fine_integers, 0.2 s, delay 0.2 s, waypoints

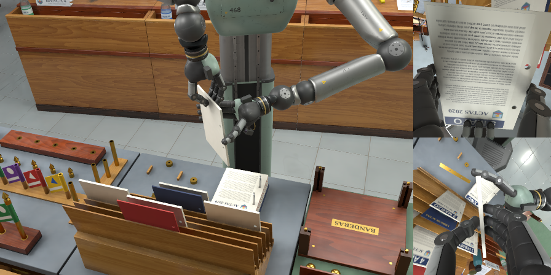R 466 -160 431, -6 15 -99, -41 90 16, 3, tips 0 -12 144, 23 9 147, 0 9 147, -23 9 147. L 464 -155 337, 38 -92 -9, 93 38 1, 126, tips 0 84 140, 23 -80 143, 0 -80 143, -23 -80 143. Base. Camera 1560 -166 1165, -78 -1 -62, 4 100 -6
46609,-16007,43115,6554,-30363,-2473,301,0,-1207,14432,2303,903,14690,0,864,14719,-2303,866,14701,46390,-15515,33682,9725,14394,-8824,12610,0,8350,13980,2303,-7980,14282,0,-8023,14298,-2303,-8029,14291,0,0,0

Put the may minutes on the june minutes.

47390,-16685,46209,6570,-30281,-2467,1061,0,-1821,14434,2303,1429,14641,0,1400,14680,-2303,1381,14672,46322,-14804,31544,9637,16118,-8299,12610,0,6609,14682,2303,-7024,14654,0,-7096,14696,-2303,-7103,14690,0,40,1
